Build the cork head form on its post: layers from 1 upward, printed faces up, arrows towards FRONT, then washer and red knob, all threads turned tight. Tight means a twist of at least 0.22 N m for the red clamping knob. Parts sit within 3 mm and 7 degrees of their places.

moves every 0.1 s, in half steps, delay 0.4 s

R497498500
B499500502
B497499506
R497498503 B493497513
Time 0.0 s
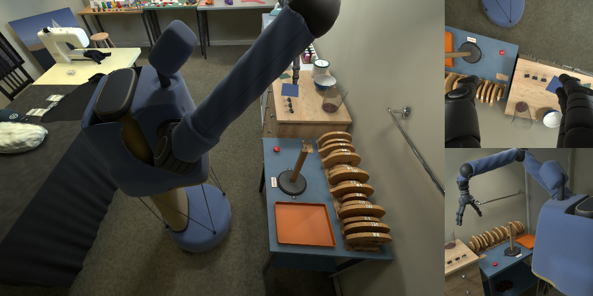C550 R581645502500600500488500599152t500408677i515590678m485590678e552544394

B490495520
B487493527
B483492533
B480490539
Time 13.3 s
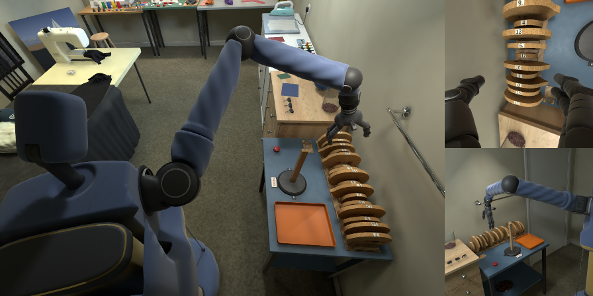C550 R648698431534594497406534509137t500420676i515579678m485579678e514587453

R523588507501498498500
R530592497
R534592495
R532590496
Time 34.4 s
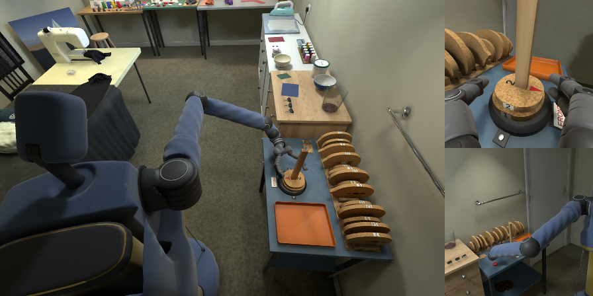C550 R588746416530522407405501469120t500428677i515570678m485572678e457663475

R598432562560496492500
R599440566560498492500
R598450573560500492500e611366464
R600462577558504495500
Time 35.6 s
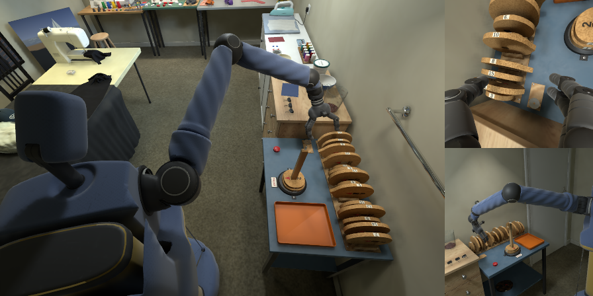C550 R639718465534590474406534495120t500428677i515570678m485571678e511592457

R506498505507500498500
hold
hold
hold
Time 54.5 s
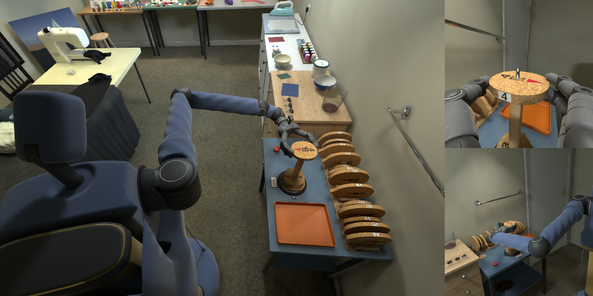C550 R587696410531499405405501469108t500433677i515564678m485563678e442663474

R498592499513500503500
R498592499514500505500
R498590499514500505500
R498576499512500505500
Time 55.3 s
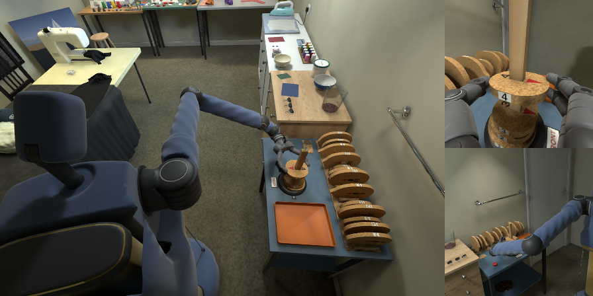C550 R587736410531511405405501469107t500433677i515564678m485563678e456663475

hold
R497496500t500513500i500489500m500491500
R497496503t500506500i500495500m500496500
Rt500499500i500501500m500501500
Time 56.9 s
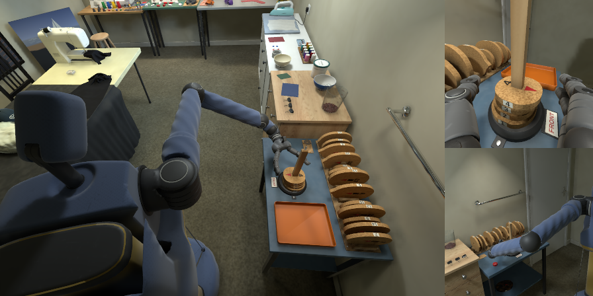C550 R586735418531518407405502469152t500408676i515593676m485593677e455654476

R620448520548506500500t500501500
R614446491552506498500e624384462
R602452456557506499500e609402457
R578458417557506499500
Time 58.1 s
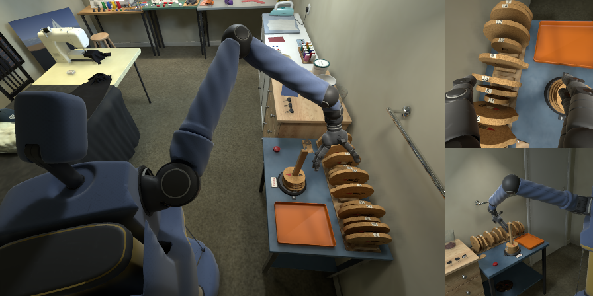C550 R631711395520590462402520496152t500403674i515595675m485595676e516581449

R545520369526502504500
R546524381521502503500
R544524395517502502500
R532516421510502501500
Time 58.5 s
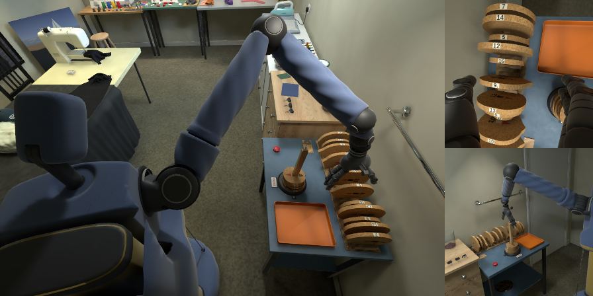C550 R639712367516598485401517503152t500403674i515595675m485595676e541570425

R521510446507500501500
R511502472
R504500490501500498500
hold
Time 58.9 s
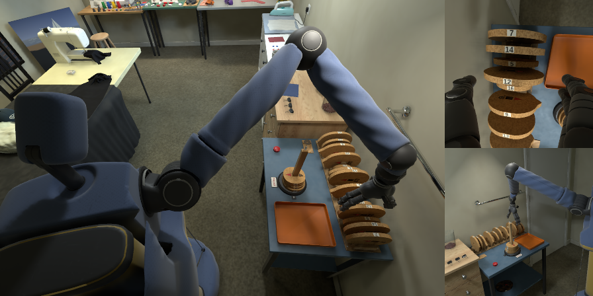C550 R648718346513599497401513506152t500403674i515595675m485595676e561574406

hold
hold
hold
R503522497
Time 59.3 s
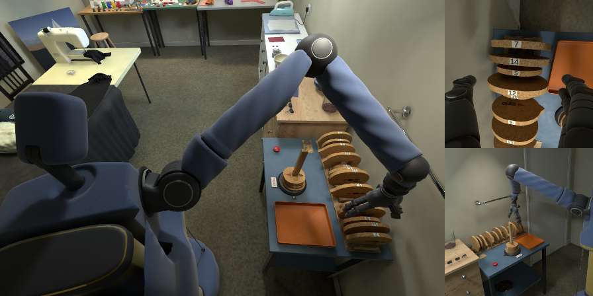C550 R650718343514599499401514507152t500403674i515595675m485595676e564576403

R505550497
R510578498e541546477
R513588498
R511588496
R510580495
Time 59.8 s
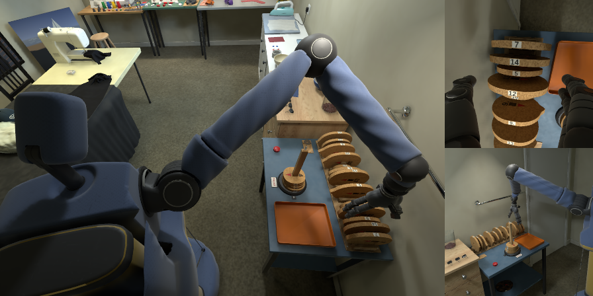C550 R650721342514599499401514507152t500403674i515595675m485595676e567579402

R505562497
R503542497
R500518500
R500504497
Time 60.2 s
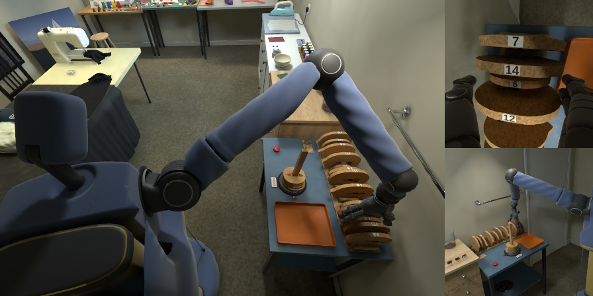C550 R653740342513599499401513507152t500403674i515595675m485595676e574588398

hold
hold
hold
hold
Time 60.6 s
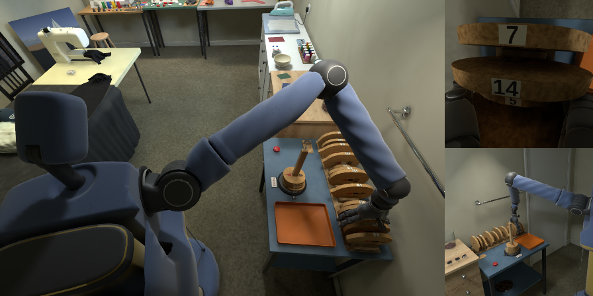C550 R654748343514599499401514507152t500403674i515595675m485595676e576592397

R498496499t500510503i500493503m500493503
Rt500514503i500490503m500490503
Rt500512502i500490502m500490502
Rt500504500i500493501m500493501
Rt500503503i500496502m500496502
Rt500511505i500491504m500492504
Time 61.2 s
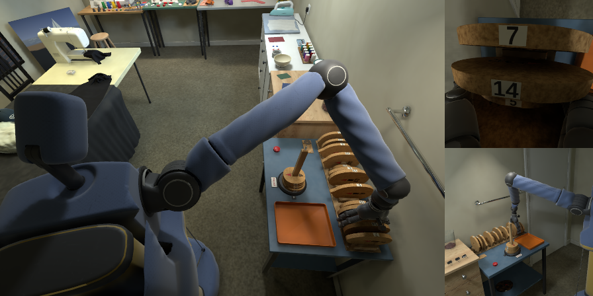C550 R654748342514599499401514507152t500411677i515590677m485590677e576592397

Rt500518506i500488504m500489504
Ri500488504
Ri500487504m500489503
R498496499
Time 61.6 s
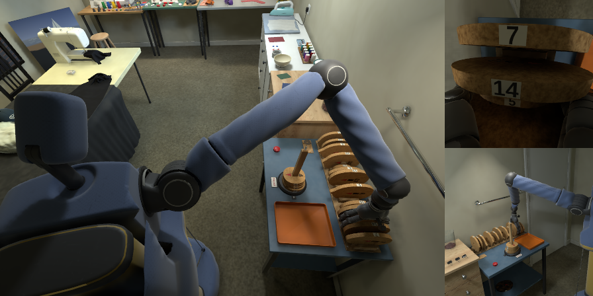C550 R654748342514599499401514507152t500412677i515587678m485586678e576592397

R496486499
R491466498t500517504
R482438500
R467412501
R455392503e456440523
R448380502e446432525
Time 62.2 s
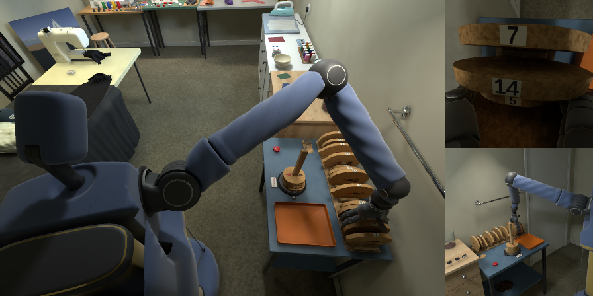C550 R654747342514599499401514507149t500414678i515587678m485584679e575590398

R445376508499500502500e437434532
R443376514493500502500e425440546
R447384528480500504500
R449400546469500508500
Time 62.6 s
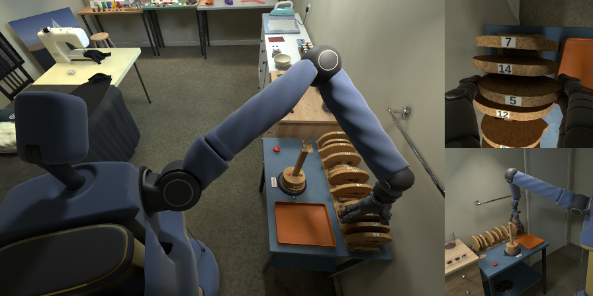C550 R647728343514599499401514507149t500414678i515587678m485584679e564577404

R452414561461500508500t500516504i500485504e387500614
R455426567454502507500e384516614
R455432570451502507500
R454436571450502509500
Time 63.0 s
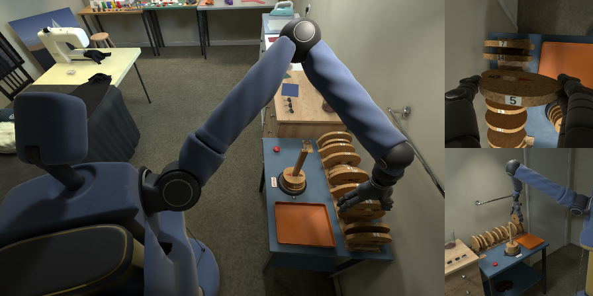C550 R636704347513599490401514505149t500414678i515587678m485584679e544566419

R452438573448502508500
R450442576445502508500
R443450580444502507500
R439458582445502505500
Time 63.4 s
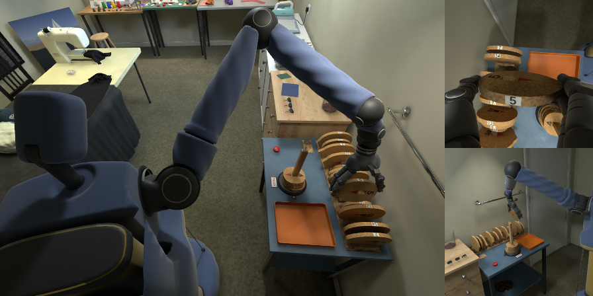C550 R626689360509591460401511502149t500414678i515587678m485584679e518572443

R433468582445500505500
R430478583445500505500
R426490584444500504500e400644553
R425498583444498504500e402630536
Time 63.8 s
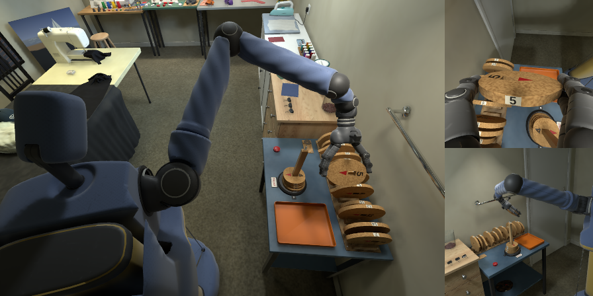C550 R614677375505569428400507500149t500414678i515587678m485584679e494593463

R422506583446498504500e404638528
R422510580449498503500e409652516
R435512565458498503500
R453512547469498502500
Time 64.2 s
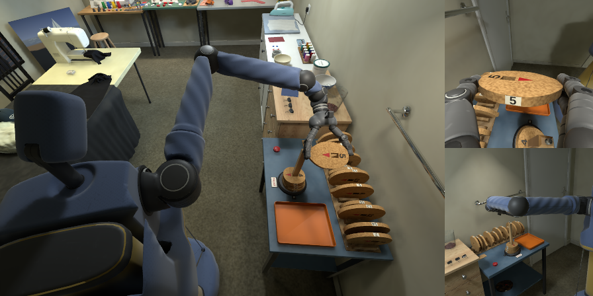C550 R599673392505537407400504496149t500414678i515587678m485584679e470620474

R473506522483500501500
R489500506492500501500
hold
hold
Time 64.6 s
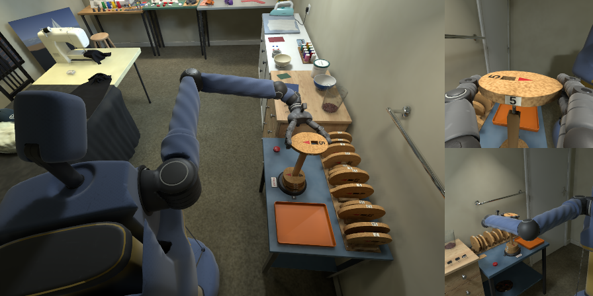C550 R585674407507506400400501493149t500414678i515587678m485584679e453647476

R501524498501500498500
R503550500501500496500
R503556500
R500546500
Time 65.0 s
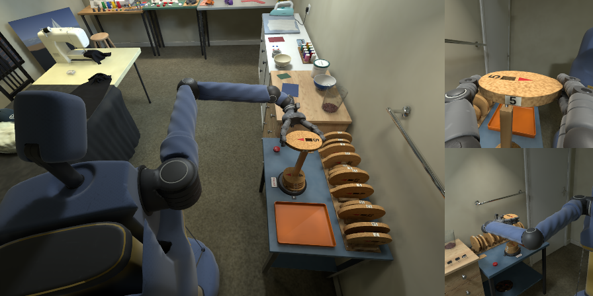C550 R583675409507500400400500493149t500414678i515587678m485584679e451651476

R497530497
R497518497i500484504m500491502
R498510496
R500510497
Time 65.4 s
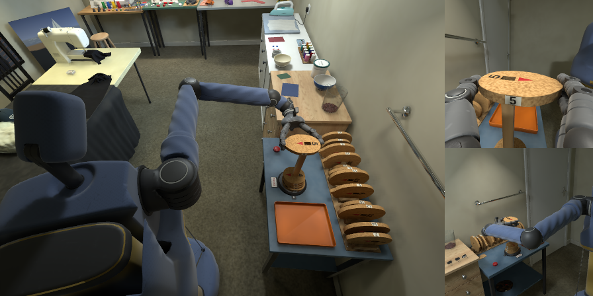C550 R584685410507500400400502493149t500414678i515587678m485584679e454651476

R500510497
R498510499
R497522497
R497540497
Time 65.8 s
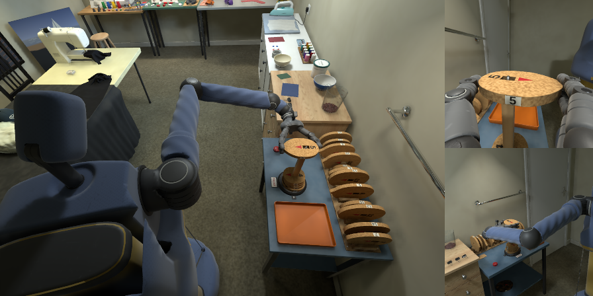C550 R583689410507500400400502493149t500414678i515586678m485584679e455651476

R500564497503500500500
R500580497504500501500
R500588497507500501500
R498588496510500501500
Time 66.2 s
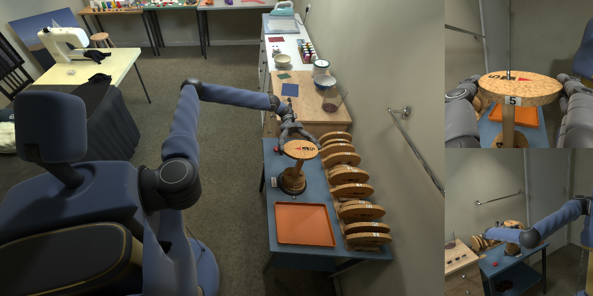C550 R583694410507500400400502493149t500414678i515586678m485584679e457651476

R498588499513500501500
R498588499516500500500
R498584499517500502500
R498580499517500502500
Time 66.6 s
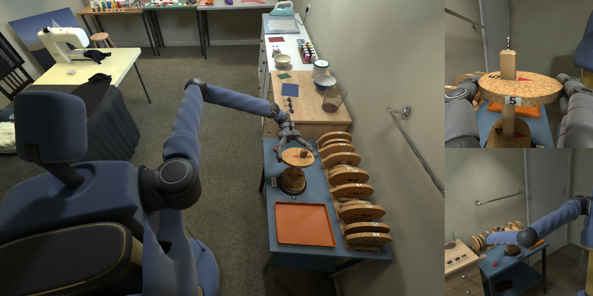C550 R584711410507503400400502493149t500414678i515587678m485584679e464651476

R498566499514500502500
R500546497510500501500
R498524499
hold
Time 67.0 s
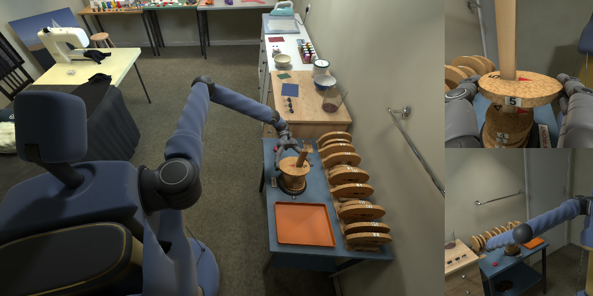C550 R583730410507512401400502493148t500414678i515587678m485584679e473647476

Ri500483505m500493502
hold
Rt500512504i500487504m500495502
Rt500504501i500496501m500498500
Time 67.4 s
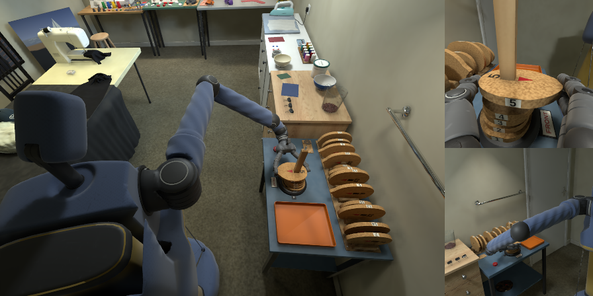C550 R583739410508517402400502493148t500414678i515587678m485583679e476648475

R499496502t500499500i500501500m500501500
Rt500498500i500502500m500502500
R499494502t500497500i500503500m500504500
R497494503t500496500i500503500m500504500
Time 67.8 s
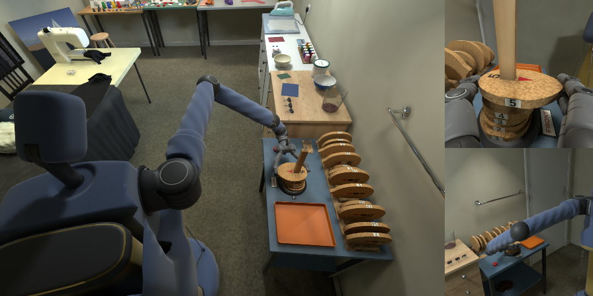C550 R583739410508517402400502493149t500414678i515587678m485584679e476647475

R499494504t500489495i500510495m500513494
R498494506i500508496m500513494
R498492509t500492495m500509495
R497480516503500500500
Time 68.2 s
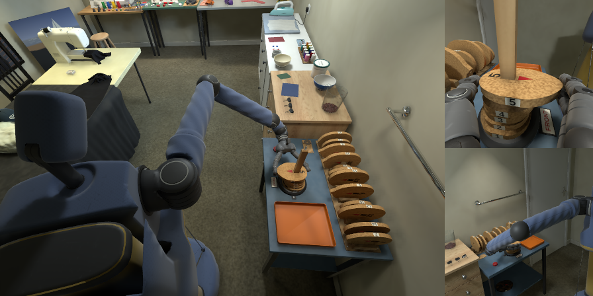C550 R583739411507517402400502493152t500410677i515592677m485588678e476646475

R499464526506500500500
R505442539513500498500
R520428550520500499500
R547426549534500498500
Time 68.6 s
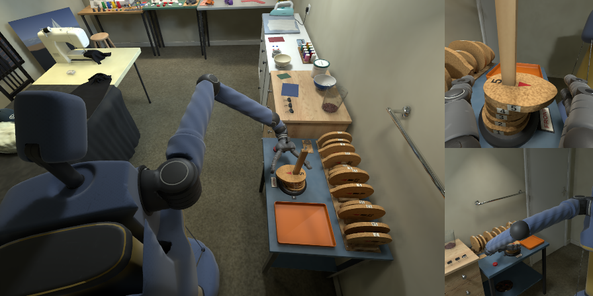C550 R583737413507518402400502493152t500400672i515599673m485599673e476645475

R575430545545500497500
R594436535551502497500e591376463
R601442527555500495500e592396456
R606448510558500495500e592396447
